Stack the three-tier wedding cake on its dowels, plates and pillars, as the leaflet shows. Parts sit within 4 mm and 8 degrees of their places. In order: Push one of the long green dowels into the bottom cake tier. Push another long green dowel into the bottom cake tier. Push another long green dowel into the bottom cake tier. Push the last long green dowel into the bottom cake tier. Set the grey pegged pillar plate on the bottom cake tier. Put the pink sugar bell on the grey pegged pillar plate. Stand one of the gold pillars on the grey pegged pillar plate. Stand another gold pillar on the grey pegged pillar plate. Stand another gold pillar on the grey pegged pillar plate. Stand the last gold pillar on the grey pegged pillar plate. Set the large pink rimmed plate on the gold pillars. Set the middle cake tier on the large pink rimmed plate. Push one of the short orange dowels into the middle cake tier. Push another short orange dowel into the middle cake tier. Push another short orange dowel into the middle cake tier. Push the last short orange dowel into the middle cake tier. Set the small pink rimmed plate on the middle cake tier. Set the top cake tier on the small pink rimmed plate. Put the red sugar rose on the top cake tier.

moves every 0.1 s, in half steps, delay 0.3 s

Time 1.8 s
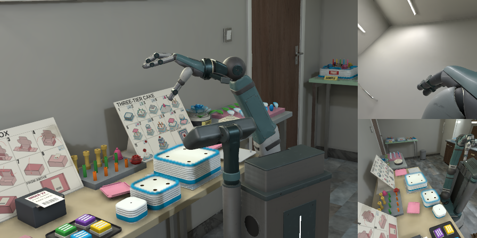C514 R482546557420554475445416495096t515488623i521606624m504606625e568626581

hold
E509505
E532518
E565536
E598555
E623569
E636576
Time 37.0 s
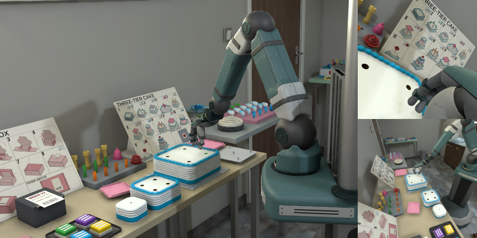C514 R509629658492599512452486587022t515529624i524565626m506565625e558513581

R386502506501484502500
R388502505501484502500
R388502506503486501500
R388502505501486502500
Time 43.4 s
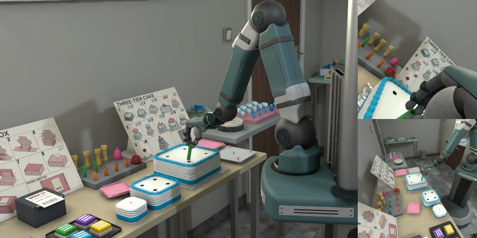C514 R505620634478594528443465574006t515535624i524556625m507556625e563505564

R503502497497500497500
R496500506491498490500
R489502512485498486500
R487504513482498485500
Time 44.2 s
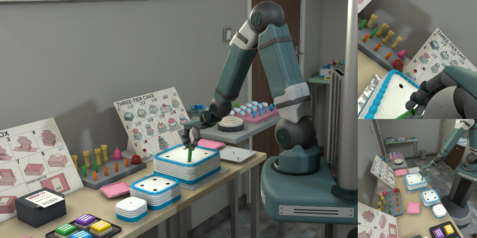C514 R504623635488598517439479576006t515535624i524556625m506556625e562506566

hold
hold
R500516500
R500532500500500500500
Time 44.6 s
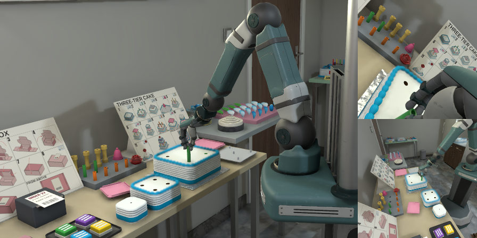C514 R502624637496599510436490576006t515535624i524556625m506556625e561506567

R500540500
R499538498
R499530498
R500522500t501503500m500499500
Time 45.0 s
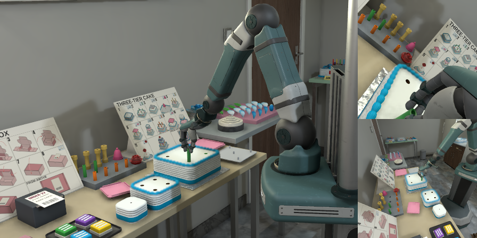C514 R502627637496599510436490576006t515535624i524556625m506556625e559508570

R500514500t500501500i500499500
R500508500t500499500i500501500m500501500
Rt500497500i500503500m500503500
Rt500495500i500506500m500505500
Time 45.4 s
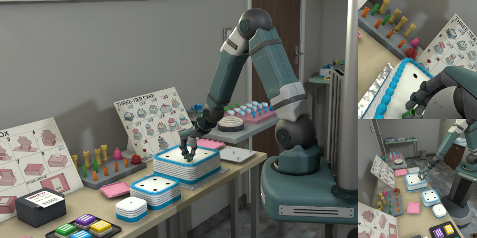C514 R502634636496599510436490576006t515535625i524556625m507556625e555511575

Rt500493500i500509500m500509500
Rt500496500i500506500m500506500
hold
R496484501
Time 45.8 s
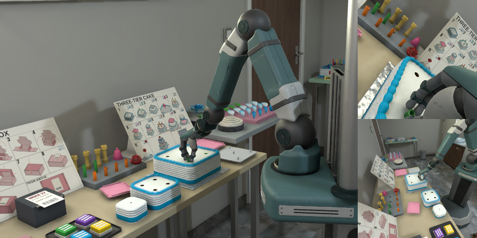C514 R502635636496599510436490576012t515532625i524559625m507559625e555511575

R488464502500498500500
R460466507500494500500
R427484514501490502500
R405500519501488502500
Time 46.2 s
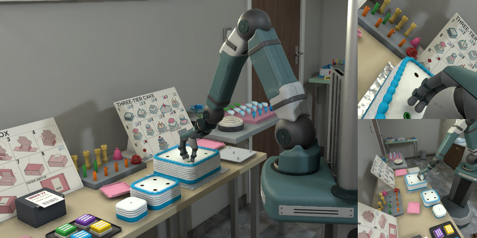C514 R502632637495599510436490576022t515528625i524565625m507565625e556509573

R399502519501488502500
R398500517501488502500
R398502517501490502500
R399504519501490502500
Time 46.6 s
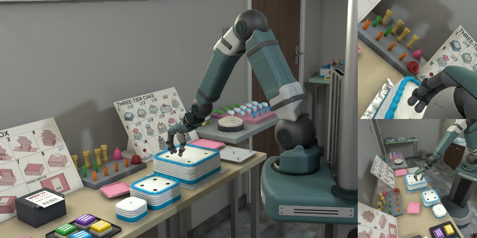C514 R488629639494599509431489572022t515528625i524565625m507565625e551512575

R398502517501490502500
R398502517501492502500
R398502517501492504500
R398502517501492504500
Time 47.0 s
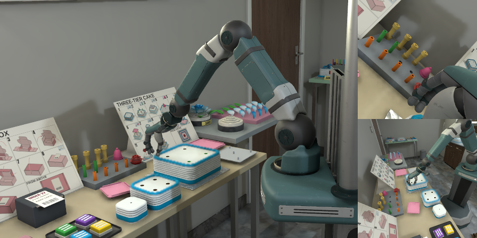C514 R466630644493599509426489566022t515528625i524565625m507565625e540519580

R401502518501494502500
R401502518501494502500
R401502518501494504500
R401502518501494504500
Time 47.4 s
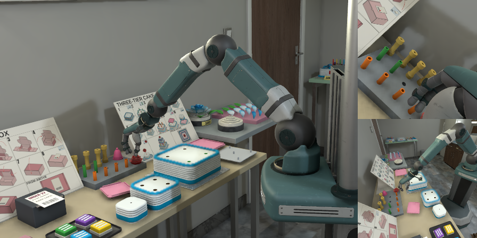C514 R444630648491599508422488561022t515528625i524565625m507565625e529530584

R404502517501496504500
R422502513501496504500
R444500510
R468498506501498502500
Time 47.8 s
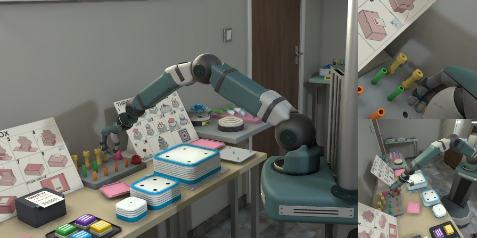C514 R422631652490599508419487557022t515528625i524565625m507565625e518546588

hold
hold
hold
R499520503
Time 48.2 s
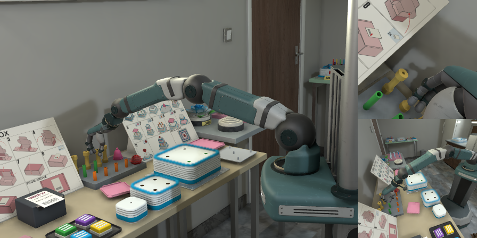C514 R409631654489599508418487555022t515528625i524565625m507565625e511561589

R495540504
R495542504
R497534503t500507500i500495500m500495500
R499520503
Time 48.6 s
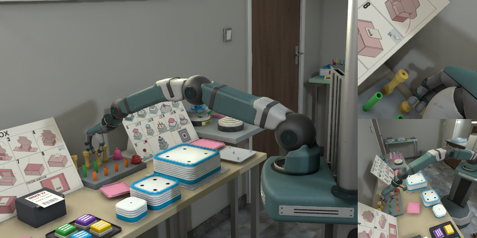C514 R409632654489599508418486555022t515528625i524565625m507565625e511562590

R498512501i500495500m500494500
Rt500506500i499494500m500494500
Rt500505500i500495500m500494500
Rt500501500i500494500m500494500
